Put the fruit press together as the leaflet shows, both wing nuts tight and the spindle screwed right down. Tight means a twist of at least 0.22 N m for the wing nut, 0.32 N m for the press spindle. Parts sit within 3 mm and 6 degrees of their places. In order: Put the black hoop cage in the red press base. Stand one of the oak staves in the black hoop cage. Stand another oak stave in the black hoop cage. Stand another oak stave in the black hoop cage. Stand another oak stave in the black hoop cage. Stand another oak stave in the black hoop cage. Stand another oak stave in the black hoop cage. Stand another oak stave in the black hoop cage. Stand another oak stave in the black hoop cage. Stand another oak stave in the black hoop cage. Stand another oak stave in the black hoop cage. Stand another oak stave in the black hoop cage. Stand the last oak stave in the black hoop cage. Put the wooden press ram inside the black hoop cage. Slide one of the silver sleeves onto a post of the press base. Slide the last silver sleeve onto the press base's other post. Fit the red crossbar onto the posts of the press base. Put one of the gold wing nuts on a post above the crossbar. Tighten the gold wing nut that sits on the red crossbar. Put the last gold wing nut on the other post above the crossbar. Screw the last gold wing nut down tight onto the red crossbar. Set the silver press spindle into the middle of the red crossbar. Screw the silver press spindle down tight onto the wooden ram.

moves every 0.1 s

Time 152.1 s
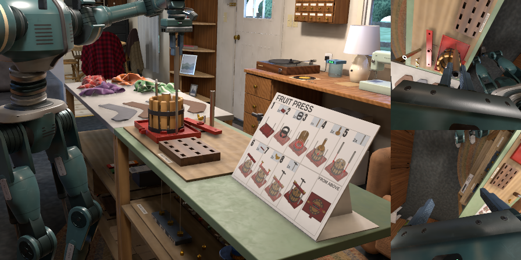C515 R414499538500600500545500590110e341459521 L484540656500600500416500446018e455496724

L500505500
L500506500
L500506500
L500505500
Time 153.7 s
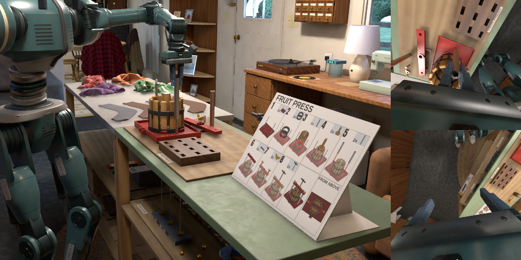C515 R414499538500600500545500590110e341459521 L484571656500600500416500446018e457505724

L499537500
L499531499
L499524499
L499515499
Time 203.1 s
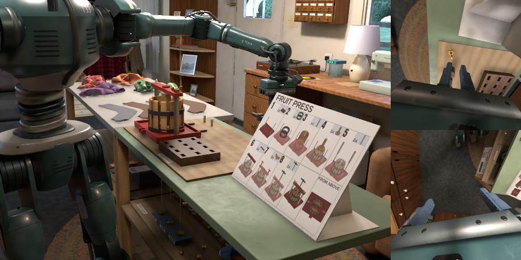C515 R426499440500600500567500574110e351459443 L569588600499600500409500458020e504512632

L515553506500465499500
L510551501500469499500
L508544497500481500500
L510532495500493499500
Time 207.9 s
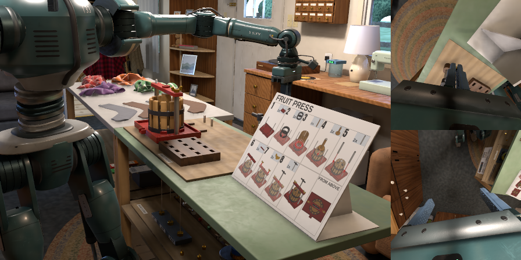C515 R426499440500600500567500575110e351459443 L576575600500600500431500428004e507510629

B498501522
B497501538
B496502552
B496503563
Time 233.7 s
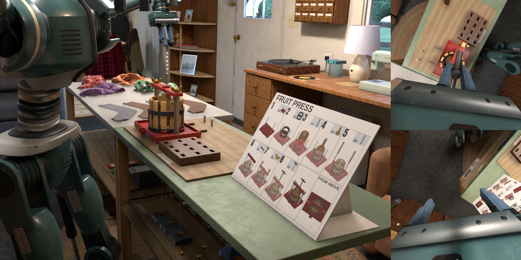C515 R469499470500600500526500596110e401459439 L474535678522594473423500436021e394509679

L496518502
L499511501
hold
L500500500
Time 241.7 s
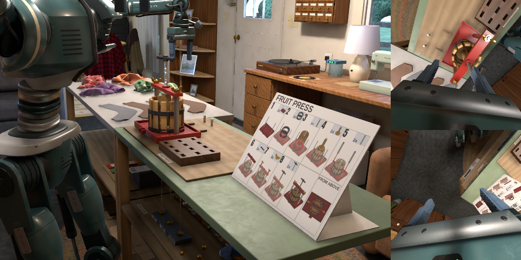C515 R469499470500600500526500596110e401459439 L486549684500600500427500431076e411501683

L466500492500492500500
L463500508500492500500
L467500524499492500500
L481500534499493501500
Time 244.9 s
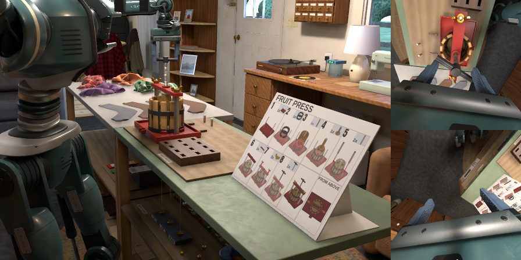C515 R469499470500600500526500596110e401459439 L472550680500600500404500473078e397500679

L500500500500523500500
L500500500500516500500e500506501
L500500500500514500500
L500500500500514500500
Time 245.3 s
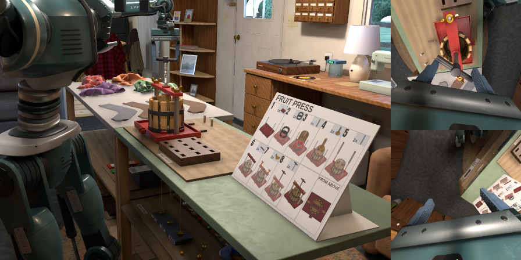C515 R469499470500600500526500596110e401459439 L472550680500600500400500497078e397502680

L500500500500515500500
L500500500500515500500
L500500500500514500500
L500500500500514500500
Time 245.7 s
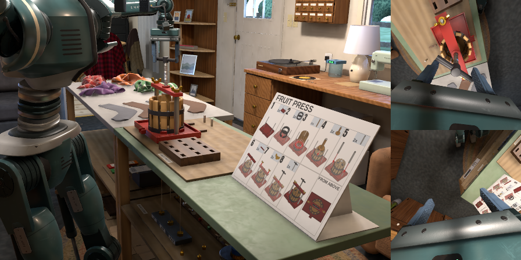C515 R469499469500600500526500596110e401459439 L472550680500600500402500518078e397502680

L500500500500514500500
L500500500500511500500
L500500500500508500500
L500500500500498500500
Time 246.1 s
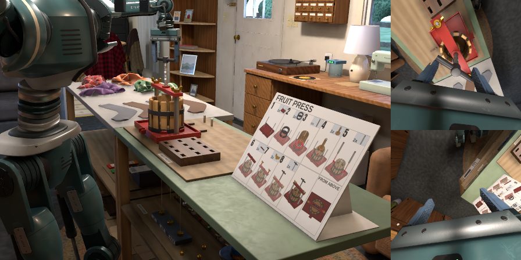C515 R469499469500600500526500596110e401459439 L472550680500600500405500530078e397502680

L500500500500495500500
hold
hold
hold
L500500500500493500500
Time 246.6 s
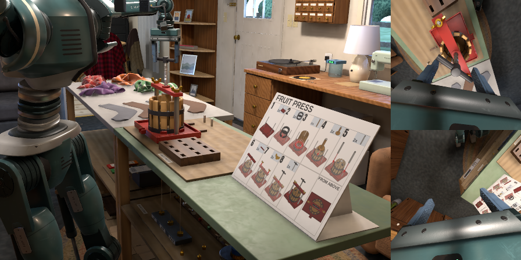C515 R469499469500600500526500596110e401459439 L472550680500600500403500525078e397502680

L500498500500486500500
L500490500500488500500
L500480499500494500500
L499465496500497500500
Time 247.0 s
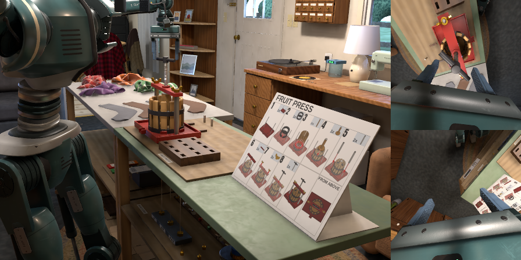C515 R469499469500600500526500596110e401459439 L472546680500600500401500511078e397500680

L497455490500497500500e501477496
L493458475500496500500e496469492
L489468461500496500500
L486479451500496500500
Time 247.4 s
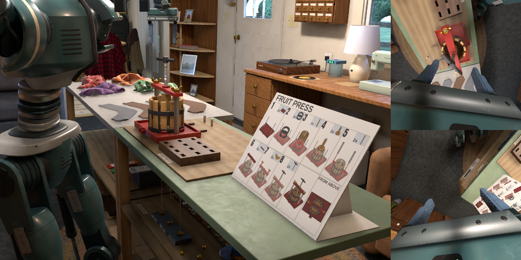C515 R469499469500600499526500596110e401459439 L469529671501600500400501506078e396491677

L485487447499496501500
L485491446499497501500
L485492448499497500500
L487493456499497500500
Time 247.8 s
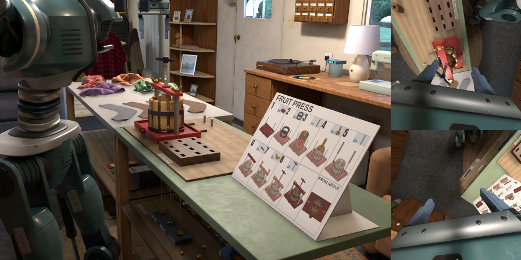C515 R469499469500600499526501596110e401459439 L462524649501600500400501501078e395489676

L491495467
L495497480499498501500
L497499489
L498500495
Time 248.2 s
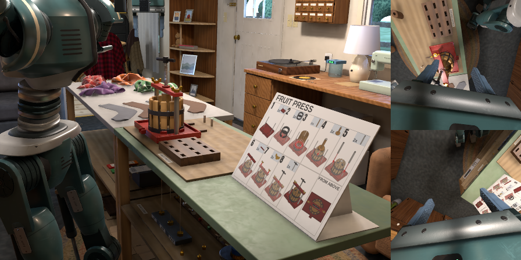C515 R469499469500600499526500596110e401459439 L460523640500600500400500498078e397487676

hold
hold
hold
hold
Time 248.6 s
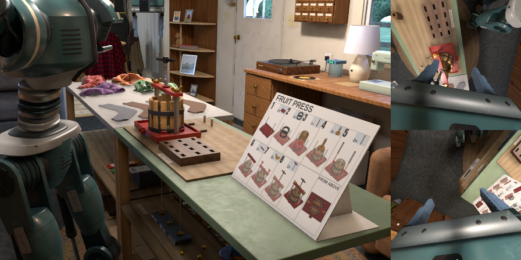C515 R469499469500600500526500596110e401459439 L459523639500600500400500498078e397487676

hold
hold
hold
hold
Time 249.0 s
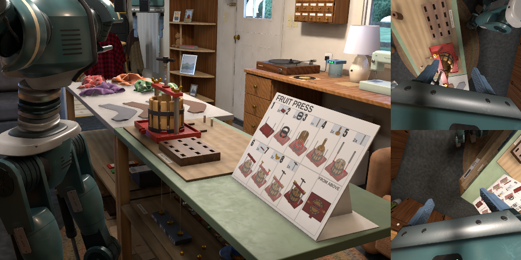C515 R469499469500600500526500596110e401459439 L459523639500600500400500498078e397487676

done
